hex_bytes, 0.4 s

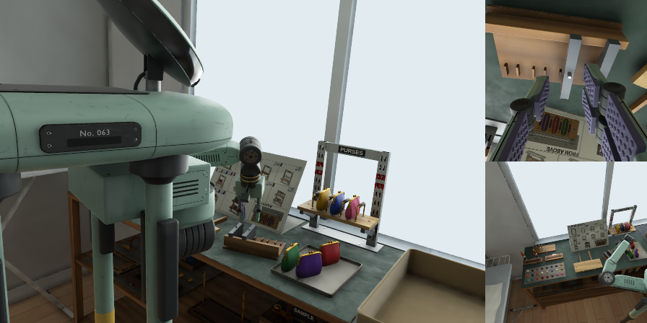R 52 450 1150, 7 95 31, -98 0 22, 34. Base. Camera 1354, 1 23 97, 100 -6 0

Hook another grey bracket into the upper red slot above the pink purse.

8578648B88827AE958B6B800800800
